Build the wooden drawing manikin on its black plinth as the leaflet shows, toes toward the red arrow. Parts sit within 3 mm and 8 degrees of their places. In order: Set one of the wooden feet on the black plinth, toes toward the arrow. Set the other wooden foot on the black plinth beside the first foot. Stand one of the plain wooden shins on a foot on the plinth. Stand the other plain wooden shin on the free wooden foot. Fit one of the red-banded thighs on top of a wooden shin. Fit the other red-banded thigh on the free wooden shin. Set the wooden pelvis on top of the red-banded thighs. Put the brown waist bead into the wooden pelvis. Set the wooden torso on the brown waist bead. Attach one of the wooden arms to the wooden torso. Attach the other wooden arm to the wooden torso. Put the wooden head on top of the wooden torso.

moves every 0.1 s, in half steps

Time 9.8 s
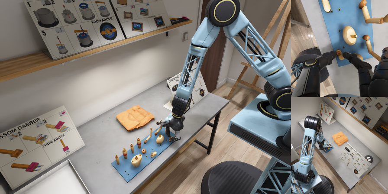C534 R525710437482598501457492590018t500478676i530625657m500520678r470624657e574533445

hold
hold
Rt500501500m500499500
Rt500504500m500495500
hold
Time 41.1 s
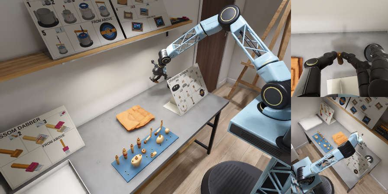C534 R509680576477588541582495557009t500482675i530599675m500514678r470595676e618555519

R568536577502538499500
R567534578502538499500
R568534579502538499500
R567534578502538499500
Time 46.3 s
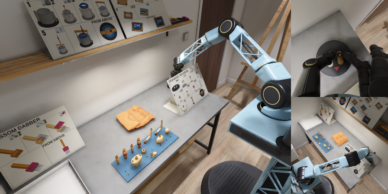C534 R557710617500589546599495511018t500477676i530599675m500518678r470595676e628574533

Rt500498500i500503498r500504498
Ri500513492m500502500r500516492
R500482500i500515491r500517491
R500460500t500499500i500516490m500502500r500516490
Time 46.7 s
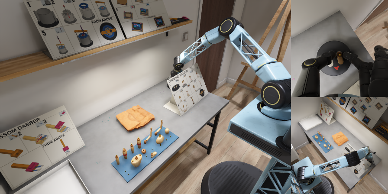C534 R557708617500589546599495511021t500476676i530612668m500521678r470609669e629573532

R491434491500492500500t500498500i500512491m500503500r500513490
R477420477499482498500r500512490
R458422461500476497500t500498500i500505496r500509493
R441434446499474498500i500505496r500506496
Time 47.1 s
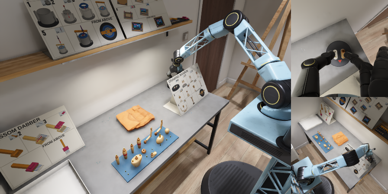C534 R551693611495589546597494524026t500474676i530619662m500524678r470624658e632563528

R430446434499474498500i500505496
R429452433499474498500i500504496
R425454431499474498500
R426458432498474497500i500503497r500501499
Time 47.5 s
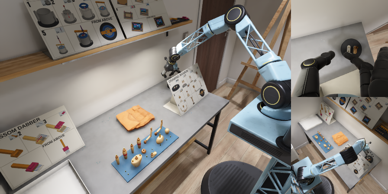C534 R535682596487589544590492542027t500474676i530621660m500524678r470623658e630556523

R426460432499474498500i500505496
R425460431499474498500
R425460431499474498500i500503497r500502498
R426460430499474498500
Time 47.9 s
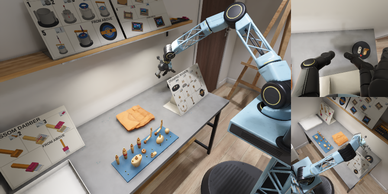C534 R519674581481589540581491558027t500474676i530625657m500524678r470623659e626552520

R430462427499474498500
R432464423499474498500
R437468417499472498500
R442472411499472498500
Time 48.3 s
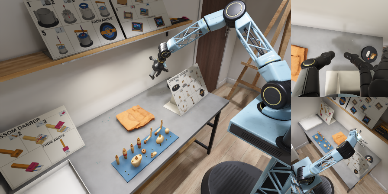C534 R505667564475590536567490573027t500474676i530625657m500524678r470623659e622550516

R452478404499474498500
R459484399502474499500
R467490396502474499500
R475494395499474498500
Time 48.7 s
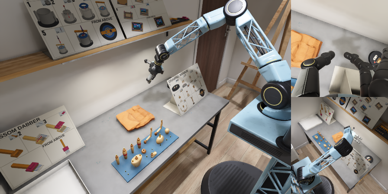C534 R497664543470590532552488584027t500474676i530625657m500524678r470623659e619546512

R483498392499474498500
R490502392499474498500
R491504389499474498500
R492506391500474497500
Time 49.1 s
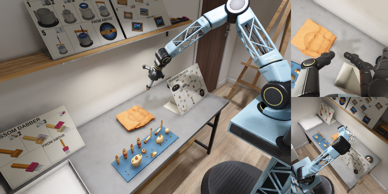C534 R495664520465590526535487593027t500474676i530625657m500524678r470623659e618541507

R494508390500474497500
R494506390499474498500
R495504391499474498500
R493506393500472497500
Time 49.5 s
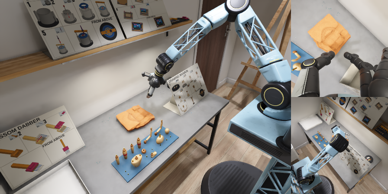C534 R493666496462591519517486598027t500474676i530625657m500524678r470623659e615539503

R492508391502472499500
R494508390500474500500
R496508390499474498500
R495512391500474497500
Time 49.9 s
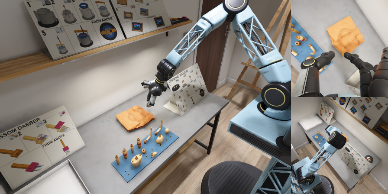C534 R492667473460591513497485599027t500474676i530625657m500524678r470623659e609537499

R495518391502478499500
R498522389500482500500
R502526391500488500500
R503530396
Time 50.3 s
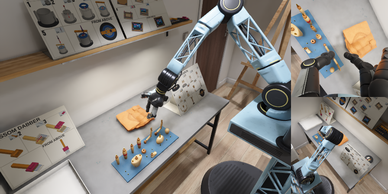C534 R492673450459591509486484598027t500474676i530625657m500524678r470623659e600538492

R504536397
R507542398
R511548400
R510550403
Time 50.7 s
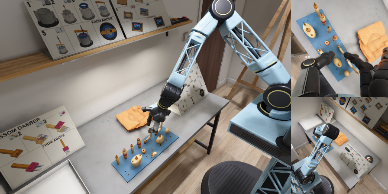C534 R493682428459591509486484598027t500474676i530625657m500524678r470623659e586541483

R511554407
R511556412
R509558425
R505556445
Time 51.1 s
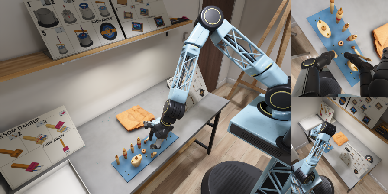C534 R495694411459591509486484598027t500474676i530625657m500524678r470623659e572549475

R504550471
R502544489e472540505
R502528499
R501512502
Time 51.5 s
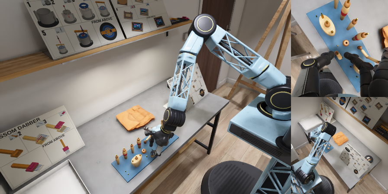C534 R496702409459591509486484598027t500474676i530625657m500524678r470623659e565557475

hold
hold
R500516500
R500532497500502500500
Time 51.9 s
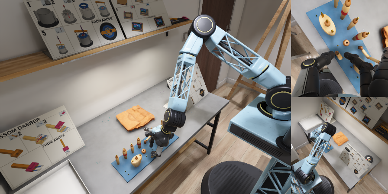C534 R496704409459591509486484598027t500474676i530625657m500524678r470623659e564558475

R499542498
R499544498498502501500
R502538499
R500528500500502500500
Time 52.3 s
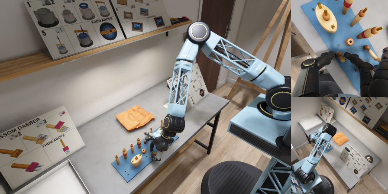C534 R496713408459591509487485598027t500474676i530625657m500524678r470623659e560566475

R500514500
hold
R501500502
hold
Rt500501500m500499500r500502498
Rt500505500m500496500
hold
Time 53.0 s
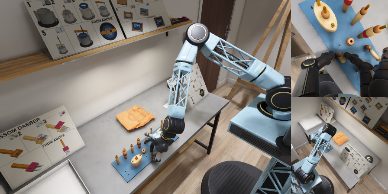C534 R496714409459591510488484598025t500475676i530625657m500523678r470622659e558567475

Rt500505500m500496500
Rt500505500m500496500
Rt500505500m500496500
Rt500505500m500496500
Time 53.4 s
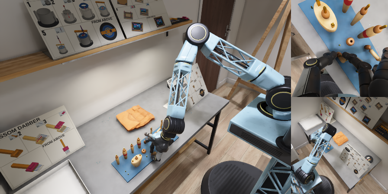C534 R496714409460591510488484598014t500481676i530625657m500518678r470622660e558567475

Rt500502500m500500501
Rt500504498i500498502m500492497r500501499
Rt500509496i500493506m500483493r500498502
R500496500t500514494i500493506m500477489r500494505
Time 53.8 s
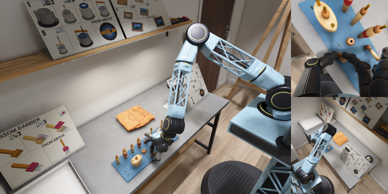C534 R496714409460591510488484598010t500482675i530623659m500516677r470621661e558567475

R500476500i500492506r500492506
R500450500t500514494i500492506m500479491r500492506
R500422503i500492506r500494504e540438501
R500406510i500492505r500498501e554428504
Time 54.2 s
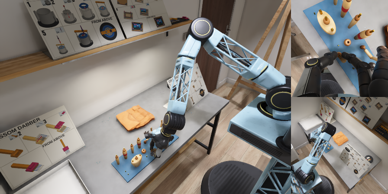C534 R495704409459591510488484598009t500483675i530613666m500515677r470608670e563559474

R496406537i500492505e565426513
R493418563i500492505r500502498
R489438588i500492505
R486454602i500492504
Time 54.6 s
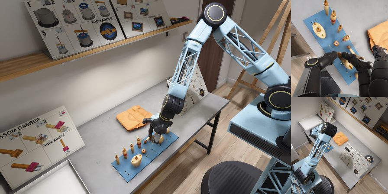C534 R494687420459591510488484598009t500483675i530603672m500515677r470602674e578546479

R485468608
R486476610i500496502e554488550
R486480612i500496502e552496549
R486482612e549500546
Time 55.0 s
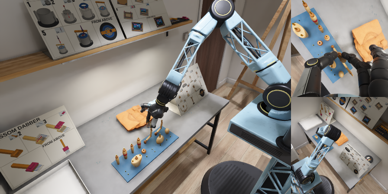C534 R491681443460591509488484598009t500483675i530597676m500515677r470602674e590542489

R487484611e547502546
R489486610500504500500
R491488609500516500500
R493490605501530502500
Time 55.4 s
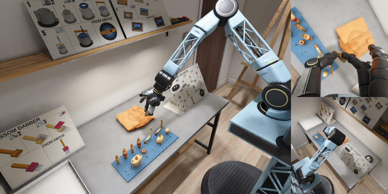C534 R488678467460591511492485599009t500483675i530595677m500515677r470602674e598543497

R495494604501538502500
R497498604500538500500
R501502607502538499500
R505504604503540500500
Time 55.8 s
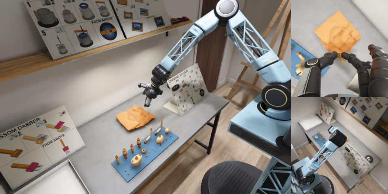C534 R488678489465591521519485597009t500483675i530595677m500515677r470602674e601544500

R508506602503540500500
R509508604500538500500
R512512604500538500500
R513514603503538500500
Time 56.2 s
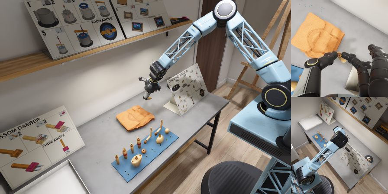C534 R490680512472591530546485588009t500483675i530595677m500515677r470602674e601547503

R515516602503540500500
R512516601502540499500
R513516603502538499500
R512514601503538500500
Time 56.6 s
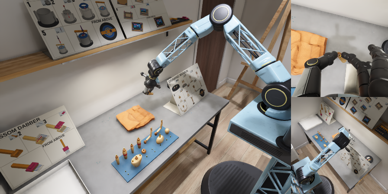C534 R493683534482591537569484571009t500483675i530595677m500515677r470602674e599552507

R515516602501538502500
R516516603500538500500
R518518602502538499500
R521516600503538500500
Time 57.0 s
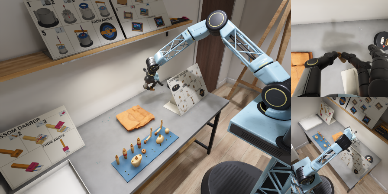C534 R496686555493591540586485549009t500483675i530595677m500515677r470602674e597561512

R532520597503538500500
R539520597502538499500
R547522592502540499500
R552524585503538500500
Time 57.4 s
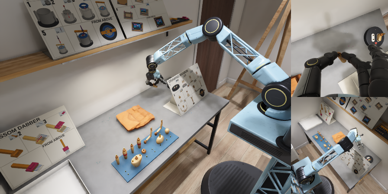C534 R504691576505591541596484522009t500483675i530595677m500515677r470602674e596570517

R562526578503538500500
R572526574500538500500
R575528565500538500500
R578526560502536499500
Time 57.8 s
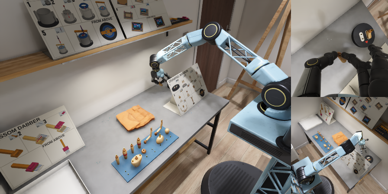C534 R519697592516591538599485495009t500483675i530595677m500515677r470602674e599577522

R572524550502532499500
R561520542502528499500
R546516534502522499500
R534512525500518500500
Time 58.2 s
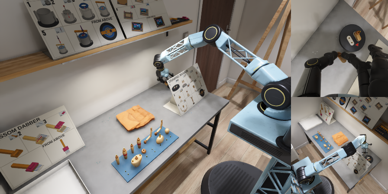C534 R532701601524591534595484474009t500483675i530595677m500515677r470602674e602581526

R521508512500510500500
hold
hold
R498498501
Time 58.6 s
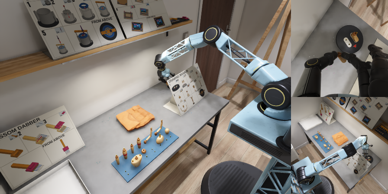C534 R534702602526591533594484470009t500483675i530595677m500515677r470602674e602582526

R502500503
R512502511500502500500
R525506522500504500500
R537508532498506501500
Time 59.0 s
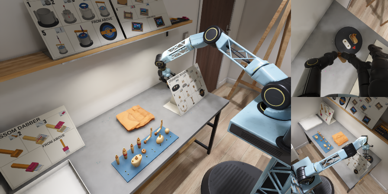C534 R537702605526591533594484469009t500483675i530595677m500515677r470602674e604583527

R544510538500506503500
R544510538501506502500
R539512531501506502500
R527516520
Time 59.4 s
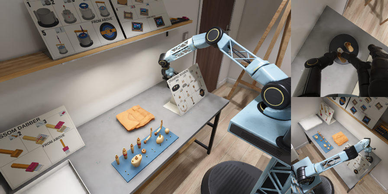C534 R545705612526591532592486464009t500483675i530595677m500515677r470602674e609585530

R515516511500504500500
R503510505500502500500
hold
hold
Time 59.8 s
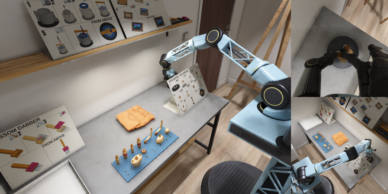C534 R547707614527591531592486463009t500483675i530595677m500515677r470602674e609587531

hold
hold
R500502500
R502504499
R500508500
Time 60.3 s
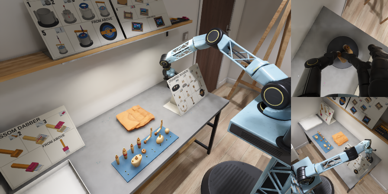C534 R547708614527591531592486463009t500483675i530595677m500515677r470602674e609587531

R500508500
R499510498
R499512498
R500510500
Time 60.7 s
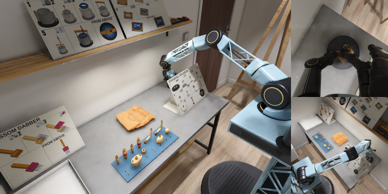C534 R547710614527591531592486463009t500483675i530595677m500515677r470602674e609589532

hold
hold
Rt500511495m500483493r500506497
Rt500504499m500493498r500502499
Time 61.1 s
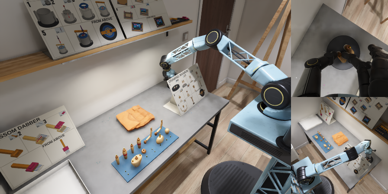C534 R547710614527591531592486463009t500483675i530595677m500515677r470603674e609589532

Rt500499500m500500501r500499500
Rm500501500
Rt500499500r500498501
Rt500499500m500500499
Rt500497500i500505497m500502499r500505498
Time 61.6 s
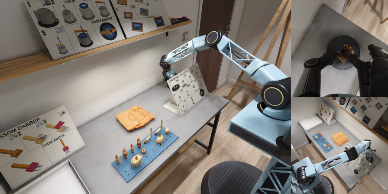C534 R547710614527591531592486463013t500481675i530595677m500518678r470602674e609589532

Rt500496500m500503500
Ri500505498m500503500r500502499
Ri500512494r500508495
R500496500t500498500i500515491r500512491
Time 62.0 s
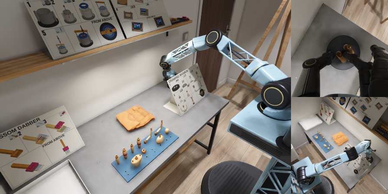C534 R547710614527591531592486463020t500478675i530602673m500521677r470607671e609589532

R499478498i500516489r500509493
R495456496500498500500t500497500i500514490m500502500r500512490
R474438487498486501500t500495500i500511492m500505500r500512490
R447434473498472501500i500507494
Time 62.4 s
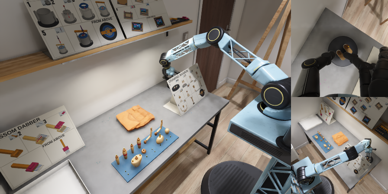C534 R545702613525591532593486467024t500475675i530622660m500523677r470616665e610584531

R426438464498464501500r500508494
R415444459498462504500i500503497
R415450455498462504500r500504496
R417454448497462502500
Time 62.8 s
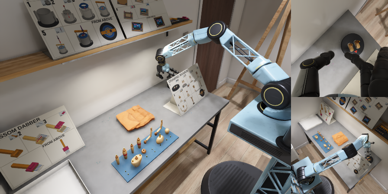C534 R528690605514592536599487493030t500472675i530622660m500526678r470623659e608576526

R419460437497462502500e487468478
R426466430497462502500i500504496
R436472415497462502500
R444476410497462502500
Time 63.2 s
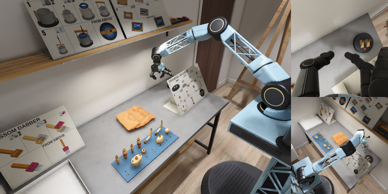C534 R512683589503593537597488522031t500472675i530622659m500526678r470624657e606569522

R452482404497462502500
R457486401497462502500
R464492396496462501500
R467494396496462501500
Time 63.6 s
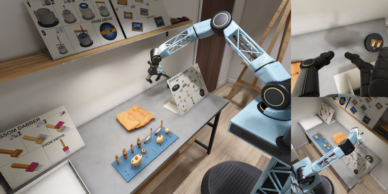C534 R503680568492593535587489548031t500472675i530622659m500526678r470624657e607561518

R468496395496462501500
R470494394496462501500
R470494394494462499500
R470494394494462499500
